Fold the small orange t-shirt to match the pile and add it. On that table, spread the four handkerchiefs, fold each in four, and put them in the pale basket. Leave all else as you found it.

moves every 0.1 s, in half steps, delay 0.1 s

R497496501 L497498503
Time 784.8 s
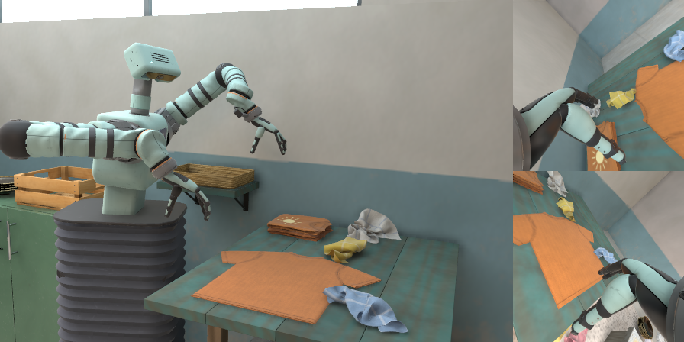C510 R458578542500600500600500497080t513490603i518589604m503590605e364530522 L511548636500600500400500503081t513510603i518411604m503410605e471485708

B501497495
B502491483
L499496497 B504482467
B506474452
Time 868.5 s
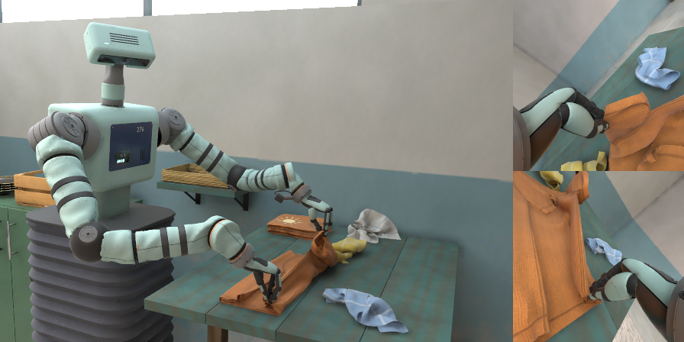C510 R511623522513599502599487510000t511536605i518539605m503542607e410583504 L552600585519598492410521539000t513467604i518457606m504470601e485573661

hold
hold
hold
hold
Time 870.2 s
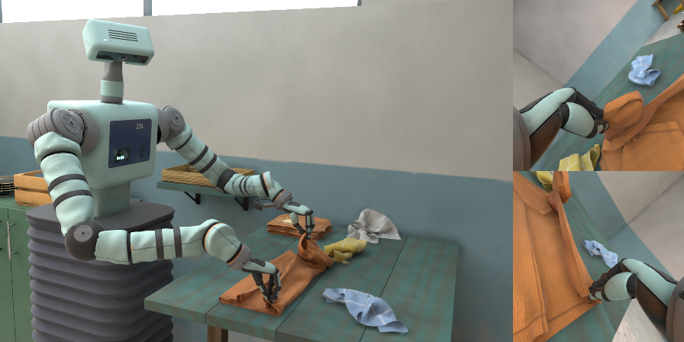C510 R511622521522598502597478510000t511535605i518539605m503542607e407584504 L539605590532593482418536545000t513467603i518457606m504470601e473581675

R496500500500500494500 L472522513494506493500
R496500500500500494500 L473524513495506492500
R498498499501500492500 L475526514497506492500
R498500499501500492500 L476526512497508492500
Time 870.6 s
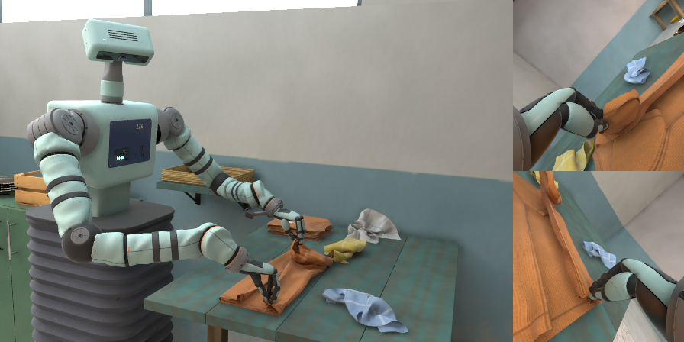C510 R511623521527596502596473510000t511535605i518539605m503542607e405585505 L534611593536590478423543547000t513466603i518457606m504470601e467585681

R498502499501500492500 L479528511495508492500
R496502499501500492500 L479528511495508492500e476506518
R496500499501500492500 L482524508494508493500
R498500499500500494500 L487518506496506494500
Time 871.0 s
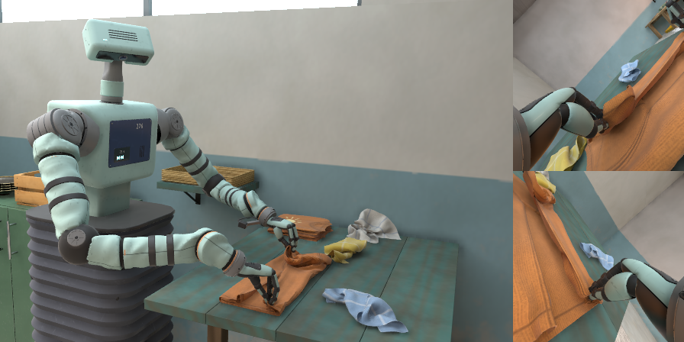C510 R511624521532595503594467510000t511535605i518539605m503542607e403587505 L530617595540587472428549550000t513466603i518457606m504470601e461586685

R498500499500500496500 L492512505499504497500
hold
hold
hold
hold
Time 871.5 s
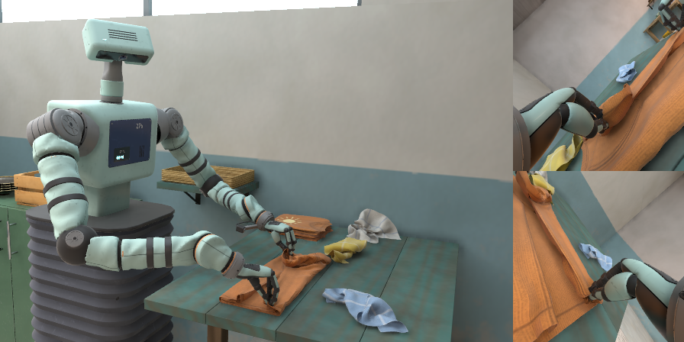C510 R511624521534594503593466510000t511535605i518539605m503542607e402587505 L529619595540587470430550551000t513466603i518457606m504470601e460587685

hold
L500496500
L501496498
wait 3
L503492499
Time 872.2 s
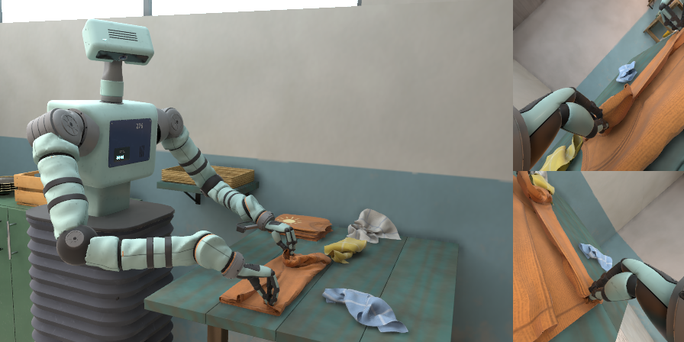C510 R511624521534594503593466510000t511535605i518539605m503542607e402587505 L529619595540587470430550551000t513466603i518457606m504470601e460587685

L508486495500498500500
L514484491502496501500
L519484490503496503500
L521486489503496503500
